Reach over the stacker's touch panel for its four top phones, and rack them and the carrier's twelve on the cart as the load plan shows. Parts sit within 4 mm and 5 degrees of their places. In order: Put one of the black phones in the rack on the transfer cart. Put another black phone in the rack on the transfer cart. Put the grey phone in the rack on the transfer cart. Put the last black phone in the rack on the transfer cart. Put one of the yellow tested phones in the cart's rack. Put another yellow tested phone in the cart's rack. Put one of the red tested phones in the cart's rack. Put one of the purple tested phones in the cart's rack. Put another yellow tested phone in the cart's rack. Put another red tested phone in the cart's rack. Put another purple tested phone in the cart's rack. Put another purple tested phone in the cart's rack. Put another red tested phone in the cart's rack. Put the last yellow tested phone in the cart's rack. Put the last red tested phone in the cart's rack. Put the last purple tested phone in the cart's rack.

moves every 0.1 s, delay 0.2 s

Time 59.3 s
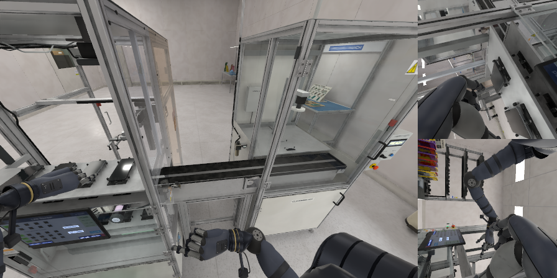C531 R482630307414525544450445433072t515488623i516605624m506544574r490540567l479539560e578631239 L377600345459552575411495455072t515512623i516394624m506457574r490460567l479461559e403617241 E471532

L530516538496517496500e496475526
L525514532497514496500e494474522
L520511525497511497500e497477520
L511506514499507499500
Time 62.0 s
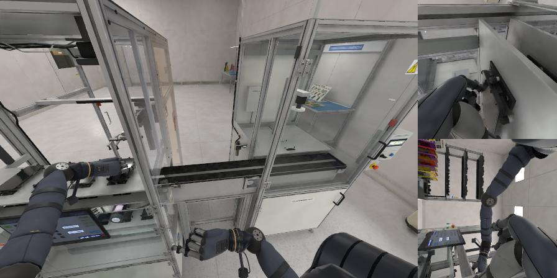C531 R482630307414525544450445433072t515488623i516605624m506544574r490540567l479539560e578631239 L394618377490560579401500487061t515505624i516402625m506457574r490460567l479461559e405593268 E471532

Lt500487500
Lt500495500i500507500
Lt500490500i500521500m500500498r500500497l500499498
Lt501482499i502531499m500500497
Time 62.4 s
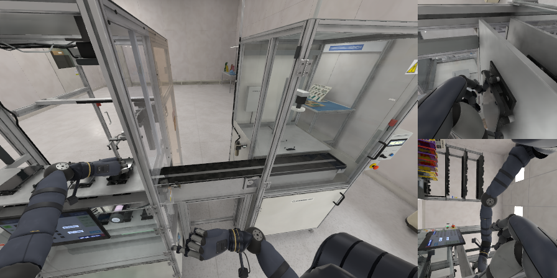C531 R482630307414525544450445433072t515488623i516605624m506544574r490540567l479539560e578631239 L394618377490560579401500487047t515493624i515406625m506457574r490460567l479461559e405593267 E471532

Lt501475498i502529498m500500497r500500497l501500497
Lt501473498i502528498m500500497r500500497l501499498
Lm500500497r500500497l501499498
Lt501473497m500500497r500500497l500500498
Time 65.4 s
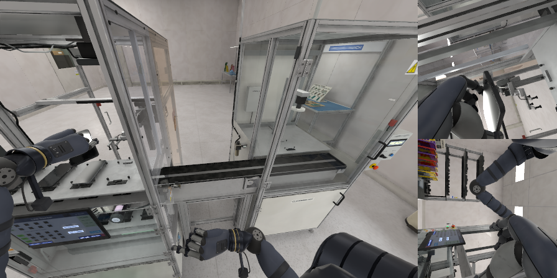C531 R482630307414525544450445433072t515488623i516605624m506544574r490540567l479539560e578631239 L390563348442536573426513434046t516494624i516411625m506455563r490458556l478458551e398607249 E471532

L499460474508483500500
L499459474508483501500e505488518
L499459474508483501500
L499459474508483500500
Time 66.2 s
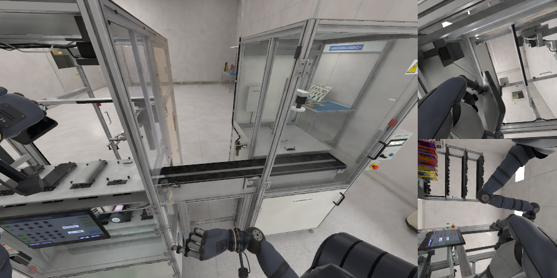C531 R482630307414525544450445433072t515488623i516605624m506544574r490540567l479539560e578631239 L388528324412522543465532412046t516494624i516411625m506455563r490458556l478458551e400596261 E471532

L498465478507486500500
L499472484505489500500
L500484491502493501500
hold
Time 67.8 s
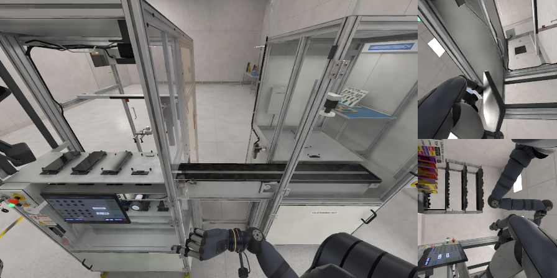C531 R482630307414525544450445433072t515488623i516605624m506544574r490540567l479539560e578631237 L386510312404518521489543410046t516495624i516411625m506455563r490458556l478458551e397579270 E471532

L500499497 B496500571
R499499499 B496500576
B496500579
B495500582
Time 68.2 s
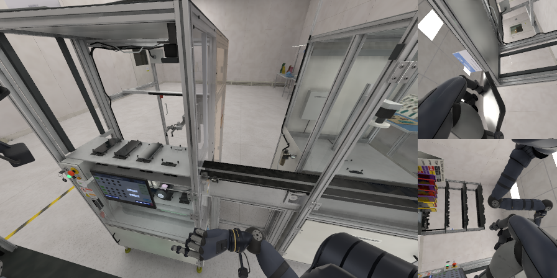C531 R482630307414525544450445433072t515488623i516605624m506544574r490540567l479539560e578631237 L386510311404518521489543410046t516495624i516411625m506455563r490458556l478458551e397579270 E471532

B495500583
B495500585
B495500585
L500499499 B495500585
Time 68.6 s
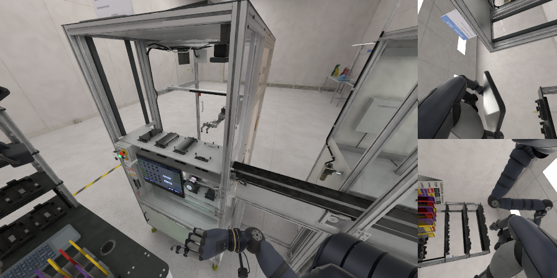C532 R481630307414525544450445433072t515488623i516605624m506544574r490540567l479539560e578631237 L386510311404518521489543410046t516495624i516411625m506455563r490458556l478458551e398579270 E471532

B495500583
B496500580
B496500577
B496500573
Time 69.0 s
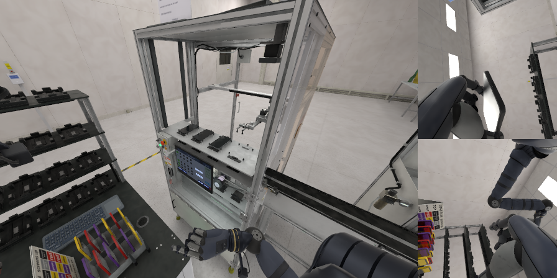C531 R481630307414525544450445433072t515488623i516605624m506544574r490540567l479539560e578631237 L386510311404518521489543410046t516495624i516411625m506455563r490458556l478458551e398579270 E471532

B495500568
B496500563
L502499500 B497500557
R501500500 B497500550
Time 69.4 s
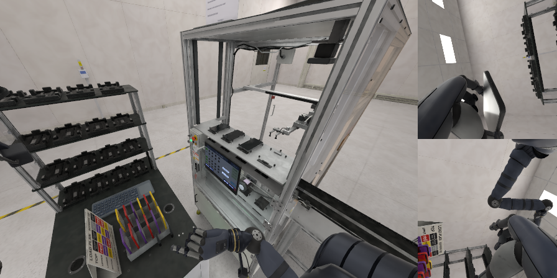C532 R482630307414525544450445433072t515488623i516605624m506544574r490540567l479539560e578631237 L386510311404518521489543410046t516495624i516411625m506455563r490458556l478458551e397579270 E471532

L501500502 B497500542
B498500535
B499500527
R501500500 B499500519
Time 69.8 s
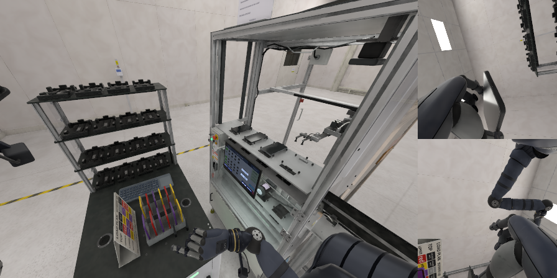C531 R482630307414525544450445433072t515488623i516605624m506544574r490540567l479539560e578631238 L386510312404518521489543410046t516495624i516411625m506455563r490458556l478458551e397579269 E471532

R501500500 L501500501 B499500510
R502500500 L502500501
hold
hold
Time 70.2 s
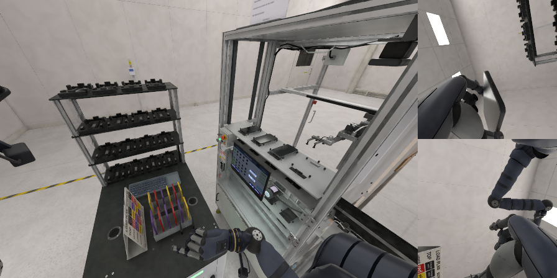C531 R482630307414525544450445433072t515488623i516605624m506544574r490540567l479539560e578631239 L386510312404518521489543410046t516495624i516411625m506455563r490458556l478458551e396579267 E471532

hold
hold
hold
R509498511499505498500
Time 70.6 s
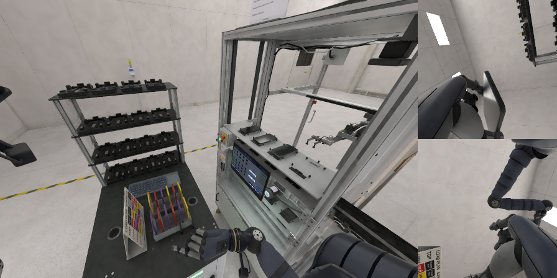C531 R482630307414525544450445433072t515488623i516605624m506544574r490540567l479539560e578630239 L386510312404518521489543410046t516495624i516411625m506455563r490458556l478458551e396579267 E471532

R518495524497511497500
R525493533496515496500
R528493537496516495500
R529493539496517494500
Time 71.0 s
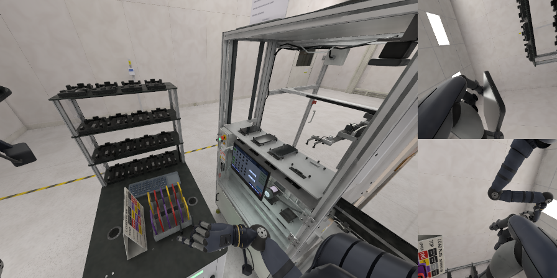C531 R487629314419529551442445440072t515488623i516605624m506544574r490540567l479539560e579630239 L386510312404518521489543410046t516495624i516411625m506455563r490458556l478458551e396579267 E471532

R529493540496518494500
R529493540496518495500
R529493540496518495500
R529493540496518495500
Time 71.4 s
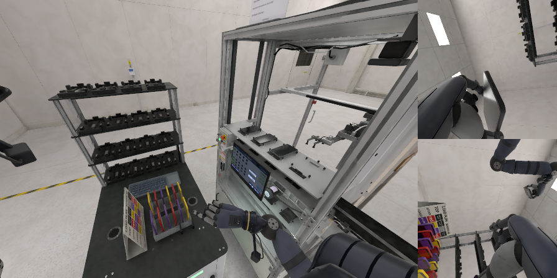C531 R500626331437539567425447460072t515488623i516605624m506544574r490540567l479539560e583629241 L386510312404518521489543410046t516495624i516411625m506455563r490458556l478458551e396579267 E471532

R529492540496518494500
R528492540496518494500
R528492540496518495500
R528493541496518495500e490508521
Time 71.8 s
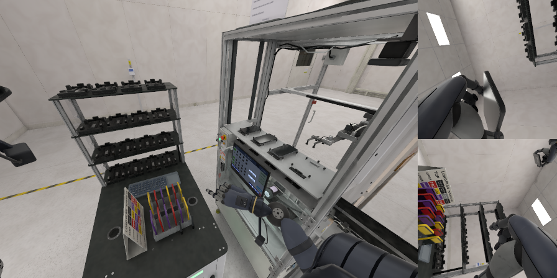C531 R513623349460548578414452485072t515488623i516605624m506544574r490540567l479539560e587628247 L386510312404518521489543410046t516495624i516411625m506455563r490458556l478458551e396579267 E471532

R528493541496518494500e482511523
R528493541496518494500e479511527
R528494541495518494500e478510530
R528494541495518494500e477509533
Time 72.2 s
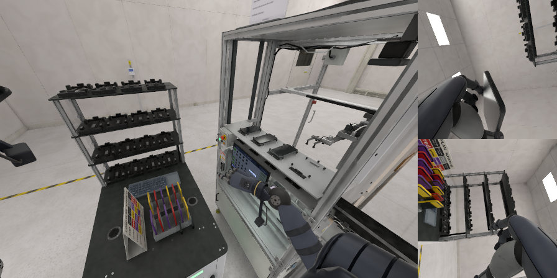C531 R526621367485555582410459511072t515488623i516605624m506544574r490540567l479539560e585630257 L386510312404518521489543410046t516495624i516411625m506455563r490458556l478458551e396579267 E471532

R528494541496518494500e477506536
R528494541496518494500e479502538
R528494542495518494500e480498540
R528493542495517494500e480495542
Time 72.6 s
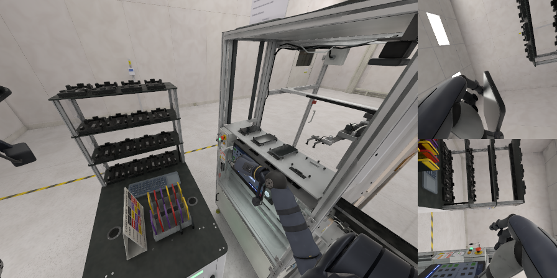C531 R540618384510560579413467537072t515488623i516605624m506544574r490540567l479539560e576633271 L386510312404518521489543410046t516495624i516411625m506455563r490458556l478458551e396579267 E471532

R527494542495517494500
R527494542496518494500
R528494543496518494500
R528494543495517494500
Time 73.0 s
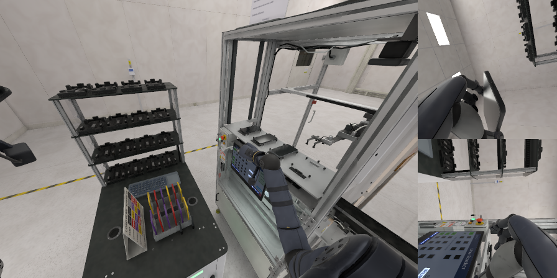C531 R553615402535564569423477560072t515488623i516606624m506544574r490540567l479539560e568631288 L386510312404518521489543410046t516495624i516411625m506455563r490458556l478458551e396579267 E471532

R527494543495517494500
R527494543496517493500
R528494543496517493500
R528494543496517494500
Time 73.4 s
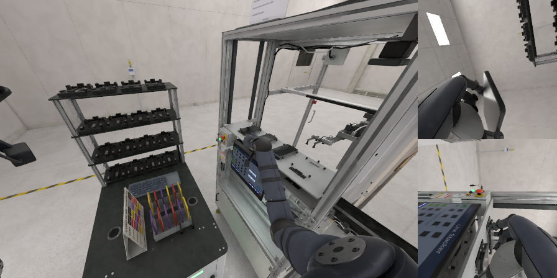C531 R566613420556564552440487579072t515488623i516605624m506544574r490540567l479539560e562623306 L386510312404518521489543410046t516495624i516411625m506455563r490458556l478458551e396579267 E471532

R527495542496517494500
R524495537496514495500
R518496529497511496500
R510497516498506497500
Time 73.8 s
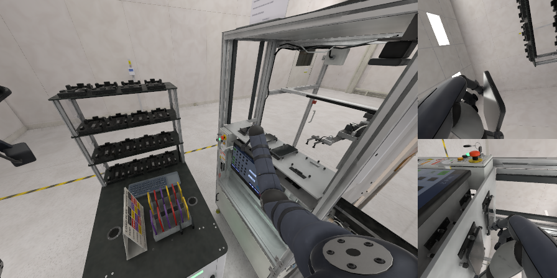C531 R579610437572562532462497592072t515488623i516605624m506544574r490540567l479539560e556608324 L386510312404518521489543410046t516495624i516411625m506455563r490458556l478458551e396579267 E471532

hold
hold
hold
R500501500
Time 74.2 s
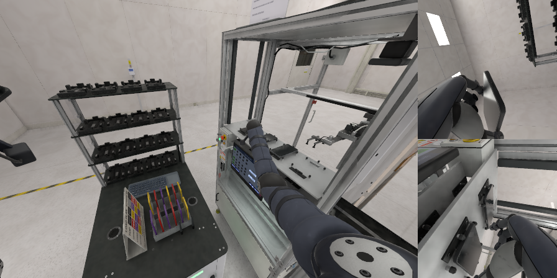C532 R583609443576560524469500595072t515488623i516606624m506544574r490540567l479539560e554596332 L386510312404518521489543410046t516495624i516411625m506455563r490458556l478458551e396579267 E471532

hold
R504504502
R510509505
R515514507
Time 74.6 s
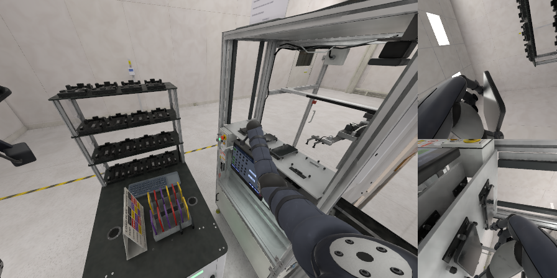C531 R583609443576560525469500595072t515488623i516606624m506544574r490540567l479539560e554596332 L386510312404518521489543410046t516495624i516411625m506455563r490458556l478458551e396579267 E471532

R518514507
R517513505
R515512503
R511508502
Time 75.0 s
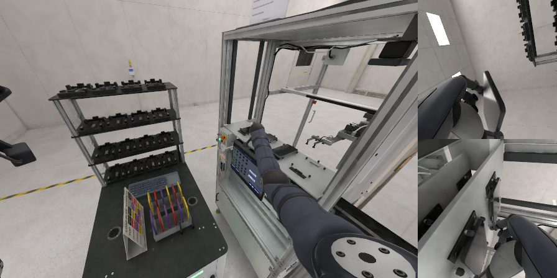C531 R589615446576560525469500595072t515488623i516605624m506544574r490540567l479539560e556593333 L386510312404518521489543410046t516495624i516411625m506455563r490458556l478458551e396579267 E471532

R505503500
R501500499
R500500499
hold
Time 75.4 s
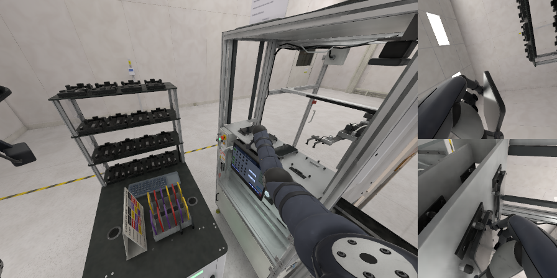C531 R593618447576560525469500595072t515488623i516605624m506544574r490540567l479539560e558592334 L386510312404518521489543410046t516495624i516411625m506455563r490458556l478458551e396579267 E471532

Rt500508501i500492501
Rt500512501i500489501
Rt500512501i500488501
Rt500512500i500487500
Rt500513500i500499500
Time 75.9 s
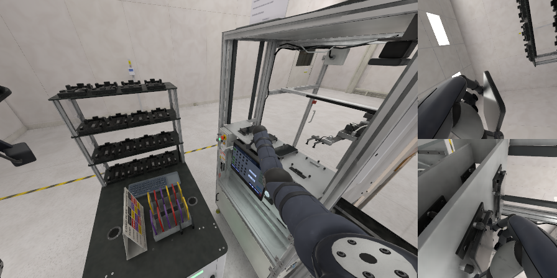C531 R593618447576560525469500595058t515497624i516596625m506544574r490540567l479539560e559592333 L386510312404518521489543410046t516495624i516411625m506455563r490458556l478458551e396579267 E471532

Rt500513500
Rt500505501i500492501r500500499l500500499
Rt500509500i501477500m500500497r500500497l500500498
Rt500517499i501467498l500500497
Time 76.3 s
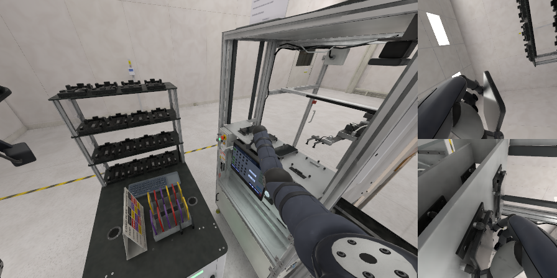C531 R593618447576560525469500595046t515508624i516596625m506544574r490540567l479539560e559592333 L386510312404518521489543410046t516495624i516411625m506455563r490458556l478458551e396579267 E471532

Rt501524498m500500497r500500497l501500497
Rt501527498m500500497r500500497
Ri502474498m500500497r500500497l501501497
Rm500500497r500500497
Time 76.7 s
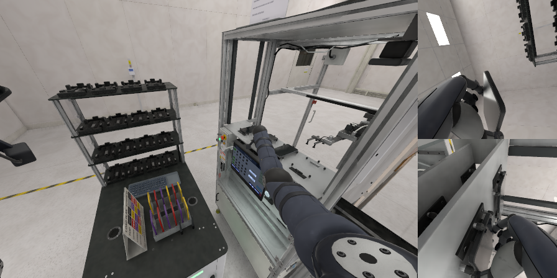C532 R593618447576560525469500595047t515504625i515589625m506544571r490540563l479539557e559592333 L386510312404518521489543410046t516495624i516411625m506455563r490458556l478458551e396579267 E471532

Rm500500497r500500497l500500498
Rm501500497r500501497l500500498
hold
Rm500500497r500501497l500501498
hold
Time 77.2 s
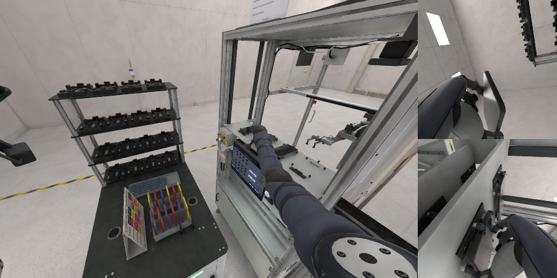C532 R593618447576560525469500595047t515505625i515589625m506544567r490540560l479539554e559592333 L386510312404518521489543410046t516495624i516411625m506455563r490458556l478458551e396579267 E471532

R500498499
Rm500501499r500501499l500501499
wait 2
R500485499t501526498r499501499l500501500
R500472497501499500500
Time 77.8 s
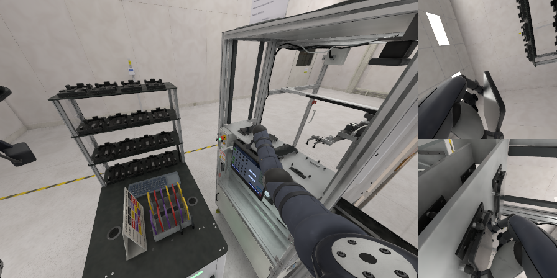C532 R593618447576560525469500595047t515505625i515589625m506545563r490542556l478541551e559592333 L386510312404518521489543410046t516495624i516411625m506455563r490458556l478458551e396579267 E471532

R499464488503497501500
R497466476505494503500e508529483
R496469465508491504500e511539474
R495474458509489504500
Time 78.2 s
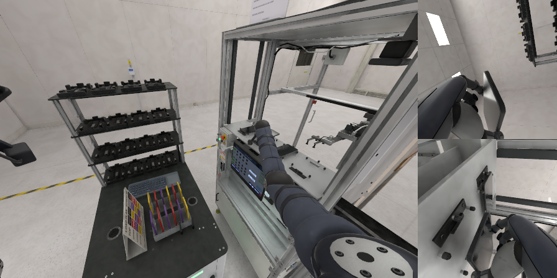C532 R593607444574560529466497594047t515505625i515589625m506545563r489543556l478542551e560594332 L386510312404518521489543410046t516495624i516411625m506455563r490458556l478458551e396579267 E471532

R494476454510488505500
R494475451511487505500
R494473448512487505500
R494473447512486506500
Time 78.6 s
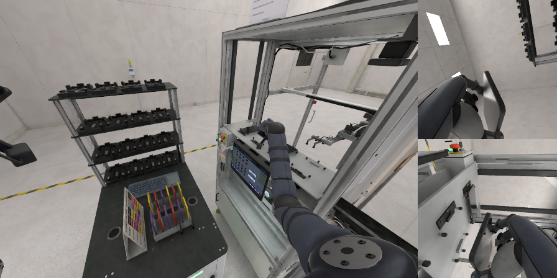C532 R589596427564559549451481585047t515505625i515589625m506545563r489543556l478542551e566611319 L386510312404518521489543410046t516495624i516411625m506455563r490458556l478458551e396579267 E471532

R493473448511486506500e516520466
R494473448511486505500e512517468
R494473449511486506500
R494474449512486506500
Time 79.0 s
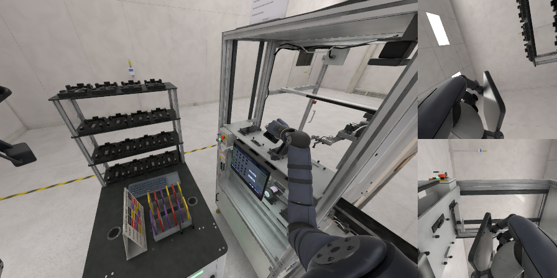C531 R586584406547553571437463569047t515505625i515589625m506545563r489543556l478542551e574621304 L386510312404518521489543410046t516495624i516411625m506455563r490458556l478458551e396579267 E471532

R494476454511487505500
R496480461509489505500
R498486474506493504500
R499494489
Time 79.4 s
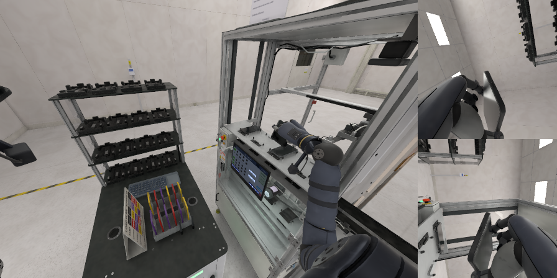C531 R582573386528542586429449548047t515504625i515589625m506545563r489543556l478542551e578627291 L386510312404518521489543410046t516495624i516411625m506455563r490458556l478458551e396579267 E471532

hold
hold
hold
hold
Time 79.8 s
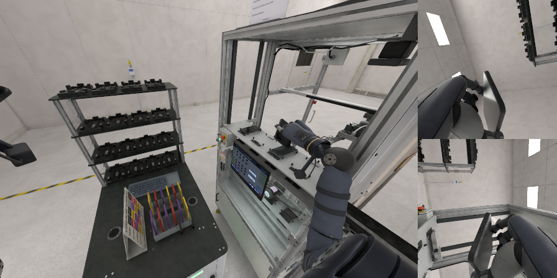C532 R581571382523540589428446543047t515504625i515589625m506545563r489543556l478542551e579628287 L386510312404518521489543410046t516495624i516411625m506455563r490458556l478458551e396579267 E471532

B500500501
B500500504
B500500509
B500500514
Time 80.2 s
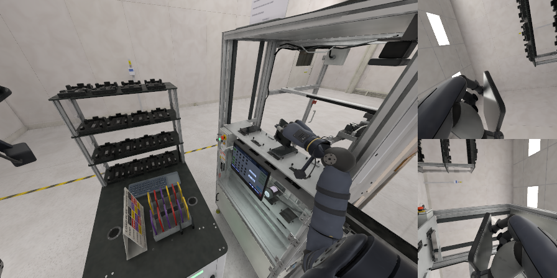C531 R581571382523540589428445543047t515504625i515589625m506545563r489543556l478542551e579628287 L386510312404518521489543410046t516495624i516411625m506455563r490458556l478458551e396579267 E471532

B500500520
B500500526
R499499499 B500500532
L499500498 B500500537
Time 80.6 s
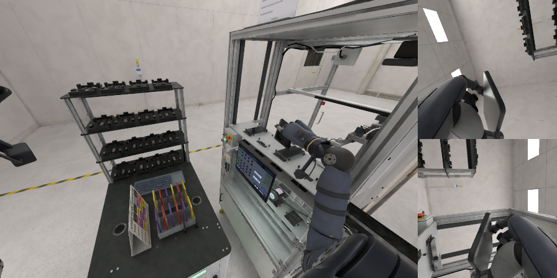C532 R581571382523540589428445543047t515504625i515589625m506545563r489543556l478542551e579628286 L386510312404518521489543410046t516495624i516411625m506455563r490458556l478458551e397579268 E471532

R499499499 B500500542
B500500547
R499499499 L499499499 B500500551
L499499498 B500500556
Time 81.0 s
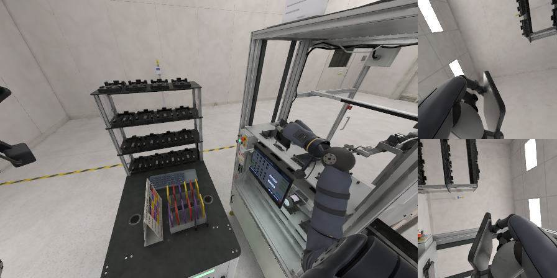C532 R581571382523540589428445543047t515504625i515589625m506545563r489543556l478542551e580628286 L386510312404518521489543410046t516495624i516411625m506455563r490458556l478458551e397579269 E471532

R499499499 B500500560
B500500564
R499499499 B500500568
B500500572
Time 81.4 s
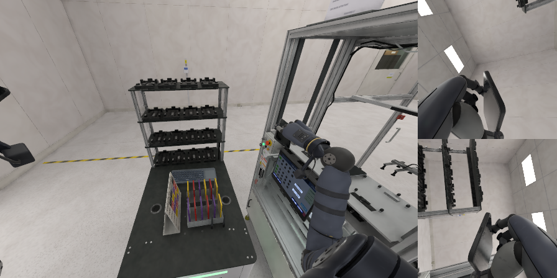C532 R581571382523540589428445543047t515504625i515589625m506545563r489543556l478542551e580628285 L386510312404518521489543410046t516495624i516411625m506455563r490458556l478458551e397579269 E471532

R499499499 B500500575
B500500578
B500500580
B500500582
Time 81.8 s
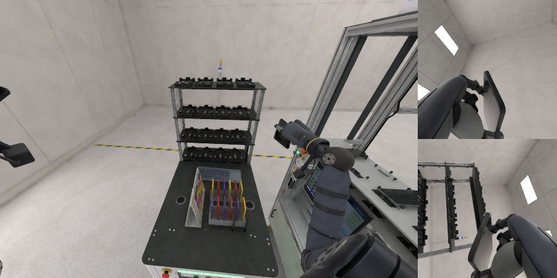C532 R581571382523540589428445543047t515504625i515589625m506545563r489543556l478542551e581628285 L386510312404518521489543410046t516495624i516411625m506455563r490458556l478458551e398579270 E471532

R500499499500499500500 B500500584
L500499498 B500500586
B500500587
B500500588
